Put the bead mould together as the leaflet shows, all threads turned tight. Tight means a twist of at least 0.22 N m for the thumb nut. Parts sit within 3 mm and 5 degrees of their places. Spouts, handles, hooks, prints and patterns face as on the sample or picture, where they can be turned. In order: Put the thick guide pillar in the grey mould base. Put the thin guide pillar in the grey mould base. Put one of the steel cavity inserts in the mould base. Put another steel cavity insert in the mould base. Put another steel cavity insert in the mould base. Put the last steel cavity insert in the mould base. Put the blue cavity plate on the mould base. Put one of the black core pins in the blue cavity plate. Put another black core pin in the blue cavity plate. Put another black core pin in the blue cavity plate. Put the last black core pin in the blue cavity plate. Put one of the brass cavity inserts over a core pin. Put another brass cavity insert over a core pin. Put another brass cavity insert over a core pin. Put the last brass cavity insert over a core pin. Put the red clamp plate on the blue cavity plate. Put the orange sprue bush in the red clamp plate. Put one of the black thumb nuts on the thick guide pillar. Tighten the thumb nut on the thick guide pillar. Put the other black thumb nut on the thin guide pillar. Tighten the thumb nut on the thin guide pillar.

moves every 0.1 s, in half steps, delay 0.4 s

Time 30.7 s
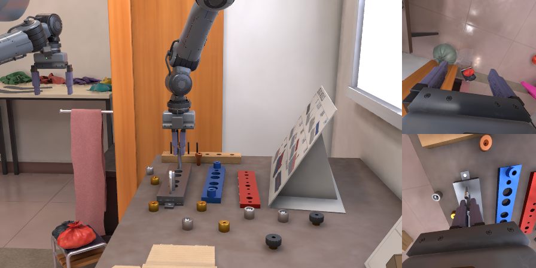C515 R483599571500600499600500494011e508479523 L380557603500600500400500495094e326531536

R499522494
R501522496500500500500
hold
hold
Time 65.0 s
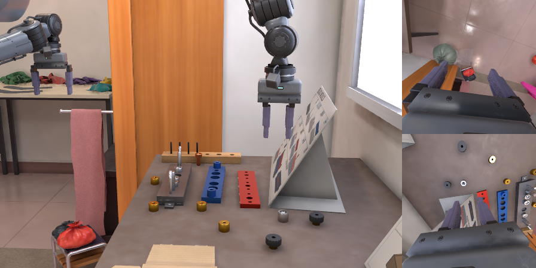C515 R544565495500600500401500517040e504432477 L379557603500600500400500495094e326532537

R509604494498514499500
R505598496
R504586501499502497500
R503574502
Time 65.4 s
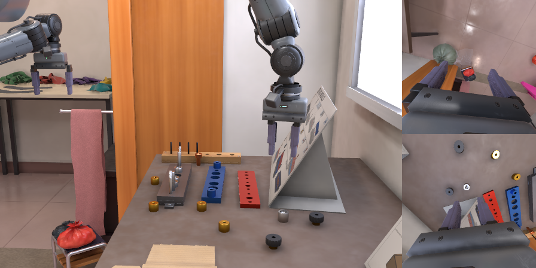C515 R548581492499600501407499536040e509448482 L379557603500600500400500495094e326532537

R498556499500500500500
R493540496
R499520497
hold
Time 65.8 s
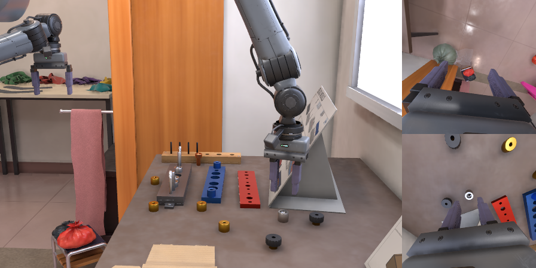C515 R549599492500600500408500540040e512462494 L379557603500600500400500495094e326532537

hold
hold
R501508498
R501516498
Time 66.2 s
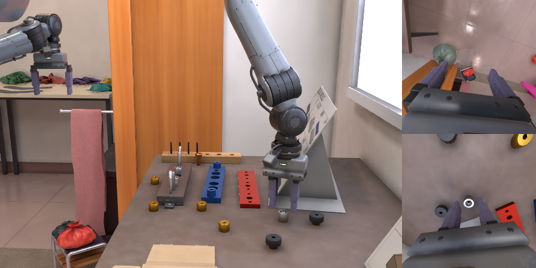C515 R549609492500600500408500540040e511474507 L379557603500600500400500495094e326532537

R500520500e495524504
R500518500
R499512497
hold
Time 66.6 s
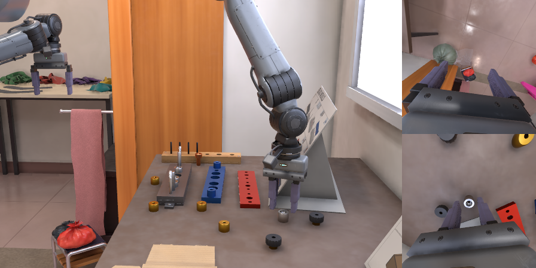C515 R549609492500600500408500540040e511475508 L379557603500600500400500495094e326532537

hold
R500500500500500500460
hold
hold
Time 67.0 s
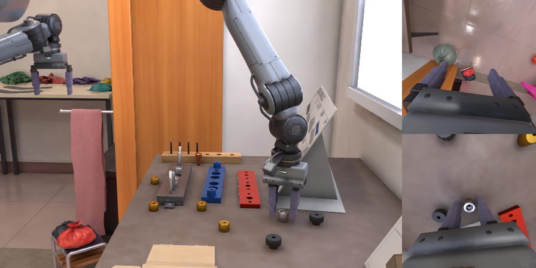C515 R549613491500600500408500540040e510479508 L379557603500600500400500495094e326532537

hold
hold
hold
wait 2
R500498500
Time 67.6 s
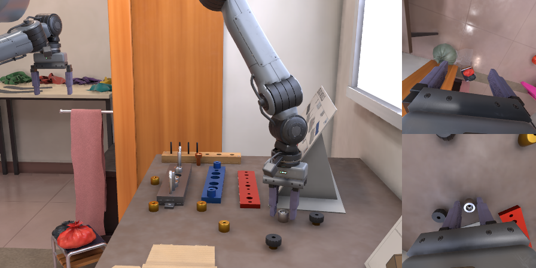C515 R549613491500600500408500540030e510479509 L379557603500600500400500495094e326532537

R500486500
R500470500
R503444499
R501422498e512404453 Le499500502
R500406500e503394452
R501396503e495392456
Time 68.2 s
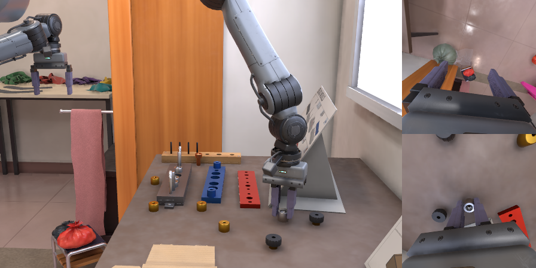C515 R549611492500600500408500540025e511475507 L379557603500600500400500495094e326532537

R492398512
R483402515502498501500
R475406524502496501500
R467416529500494500500
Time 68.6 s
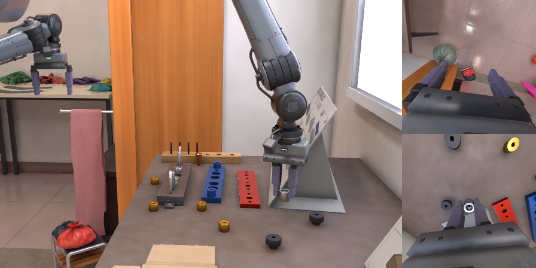C515 R549596491500600499408500540025e512459499 L379557603500600500400500495094e326532537

R466438530500494500500
R465464532499496502500
R456496538499494502500
R447520549502492501500
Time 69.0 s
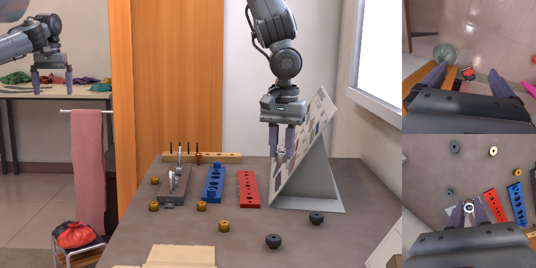C515 R545572496500600500407500538025e507432490 L379557603500600500400500495094e326532537

R439536558502492501500
R434542562500490500500
R431542562500490500500
R431542562500490500500
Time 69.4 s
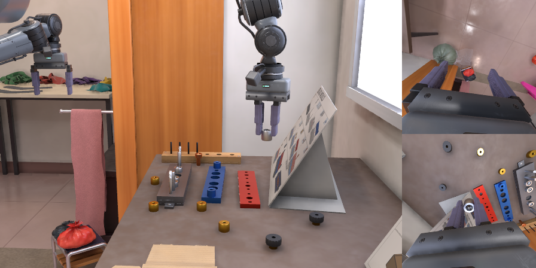C515 R537565502500600500406500534025e505427490 L379557603500600500400500495094e326532537

R431542562500490500500
R431542562500490500500
R431542562500490500500
R433542564500490500500
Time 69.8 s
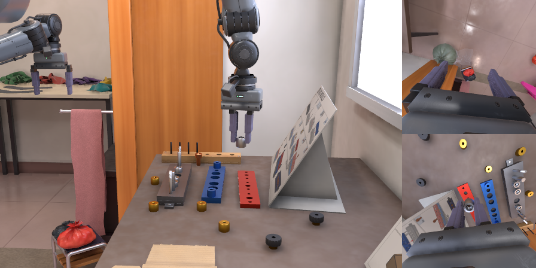C515 R521575517500600500403500526025e508436495 L379557603500600500400500495094e326532537

R433542564500490500500
R433540564500490500500
R431540562500490500500
R434542562500490500500
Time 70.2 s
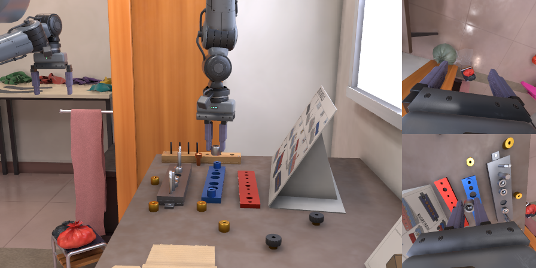C515 R508584530500600500402500519025e511445500 L379557603500600500400500495094e326532537

R441546555500492500500
R453548543500494500500
R472540525500496500500
R489530510
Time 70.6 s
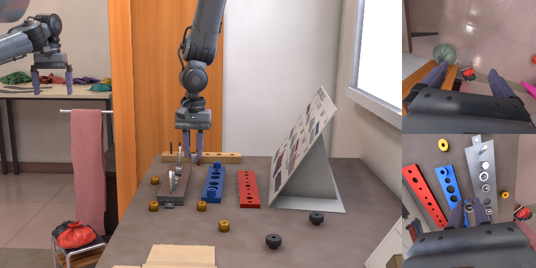C515 R492593544500600500401500512025e512461507 L379557603500600500400500495094e326532537

R499516502
hold
R501500498
hold
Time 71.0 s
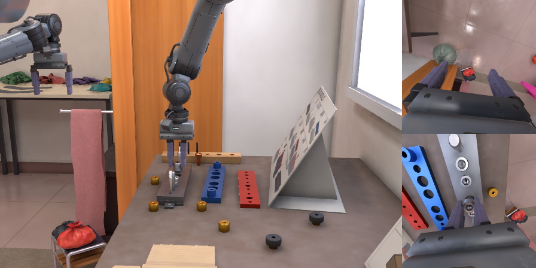C515 R482604554500600500400500507025e510477514 L379557603500600500400500495094e326532537

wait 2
R500500500
R500504500502498501500
R500508500
R500510500
R500510500
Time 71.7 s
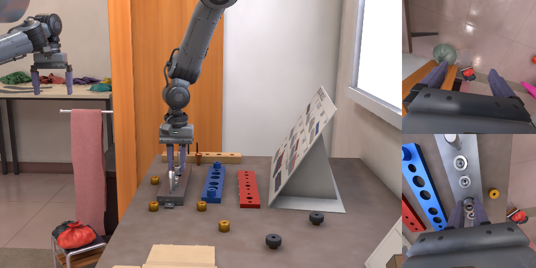C515 R482605554500600500400500507025e510478514 L379557603500600500400500495094e326532537

R500510500
R500508500
R500508500
R499508502
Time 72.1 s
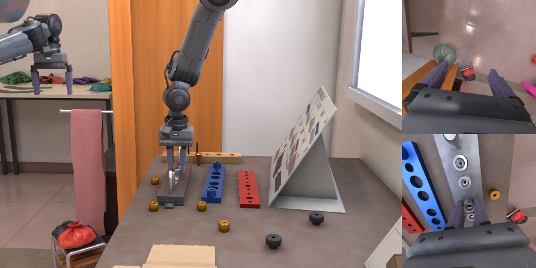C515 R482607554499600501400499506025e510479515 L379557603500600500400500495094e326532537

hold
hold
hold
R500500500
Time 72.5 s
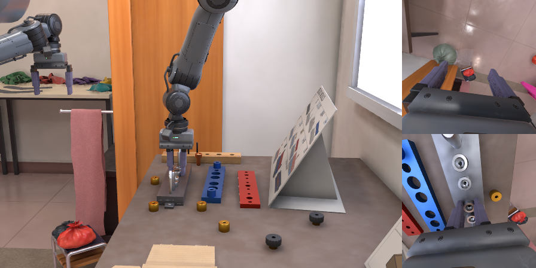C515 R482609554500600501400500506025e509480515 L379557603500600500400500495094e326532537

hold
hold
hold
R500500500500500500511
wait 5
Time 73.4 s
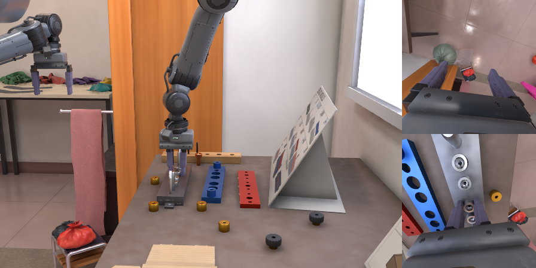C515 R482609554500600501400500506025e509480515 L379557603500600500400500495094e326532537

R499496502
R499484502
R507474500500500500530
R525474497
R549480494498502499500
R578492491498504499500
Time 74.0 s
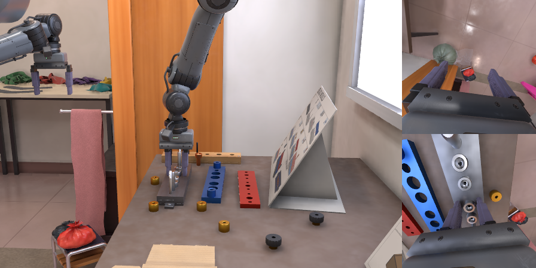C515 R482609554500600501400500506036e509480515 L379557603500600500400500495094e326532537

R595506490500504500500
R595518490500504500500
R576528492500504500500
R545530496
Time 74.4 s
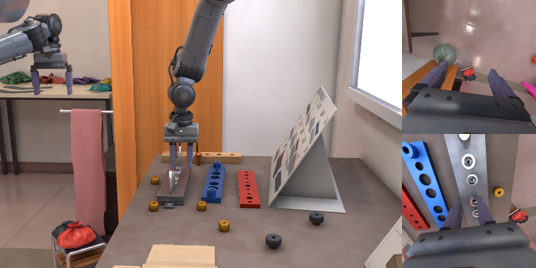C515 R487604553500600500400500506036e511475513 L379557603500600500400500495094e326532537

R520524499
hold
hold
R500500500
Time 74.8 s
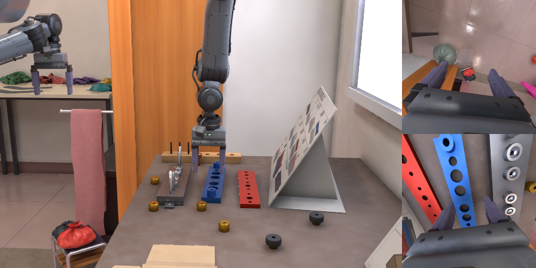C515 R508608551500600500400500510066e511475512 L379557603500600500400500495094e326532537

hold
R498502499
R500506500
R500512500
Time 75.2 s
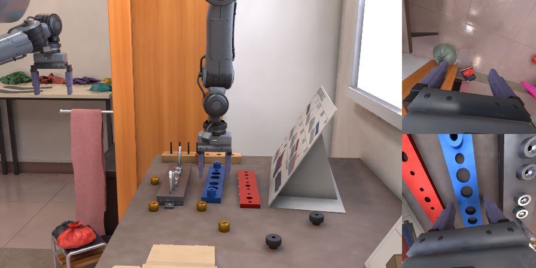C515 R510610551500600500400500510066e510476512 L379557603500600500400500495094e326532537

R500520500
R501524498
R500518500500502500500
R500510500
R500504500
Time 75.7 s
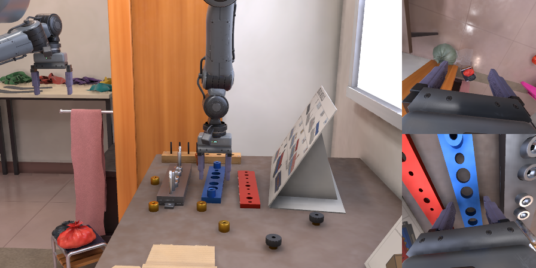C515 R510612551500600500400500510066e510478513 L379557603500600500400500495094e326532537

R500502500
R500500500500500500460
R500500500500500500460
R500500500500500500460
